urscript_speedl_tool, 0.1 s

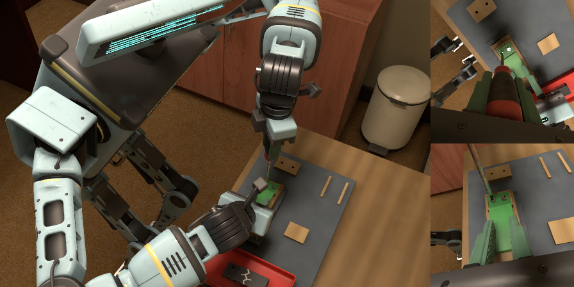R 96 891 567, 39 61 69, 87 -2 -49, 20. L 115 769 622, 0 100 0, 24 0 -97, 29. Base. Camera 1821, 0 77 64, 100 0 0

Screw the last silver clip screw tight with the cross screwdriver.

speedl(in_tool([0.000, 0.000, 0.000, 0.00, 0.00, 0.00]), a=5) # right
rq_move(210) # right
speedl(in_tool([-0.001, 0.001, 0.005, 0.00, 0.01, 1.70]), a=5) # left
rq_move(255) # left
set_base([0.000, 0.000, 0.00])
